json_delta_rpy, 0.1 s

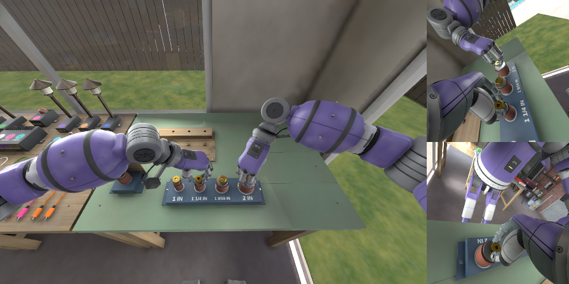R 380 -119 100, 1 0 -100, -80 60 0, 18, tips 14 31 124, 24 64 125, 6 63 125, -10 40 64. L 376 50 98, 0 1 -100, -32 95 1, 18, tips 16 -31 124, 23 -64 125, 6 -64 124, -10 -40 64. Base. Head 0 48. Camera 151 0 528, 67 0 -74, 0 -100 0

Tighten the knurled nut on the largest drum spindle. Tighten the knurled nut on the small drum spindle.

{"right": {"rotation": {"roll": 0.0, "pitch": -0.1, "yaw": -11.3}, "grip": 0.02, "thumb": {"thumb_x": 0.6, "thumb_y": -1.0, "thumb_z": 0.6}, "ring": {"ring_x": 0.0, "ring_y": 0.1, "ring_z": -2.4}}, "left": {"position": {"x": -0.2, "y": 0.3, "z": 0.1}, "rotation": {"roll": 0.1, "pitch": -0.1, "yaw": -11.2}, "grip": 0.02, "index": {"index_x": -0.4, "index_y": 1.6, "index_z": 0.8}, "ring": {"ring_x": 0.0, "ring_y": 0.0, "ring_z": -1.4}}}
